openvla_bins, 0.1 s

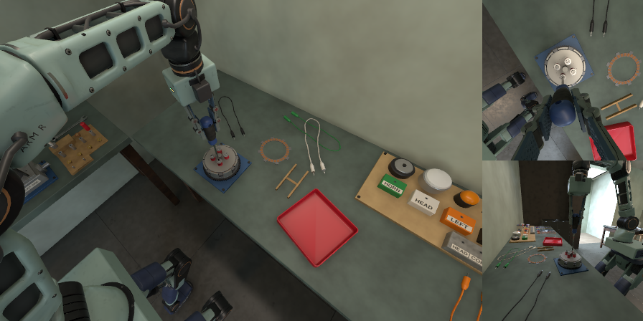R -89 -89 583, 9 54 84, 80 -53 26, 32. Base. Camera 689, -9 -53 -84

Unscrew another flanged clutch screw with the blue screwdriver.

129 128 128 124 105 90 2 128 128 128
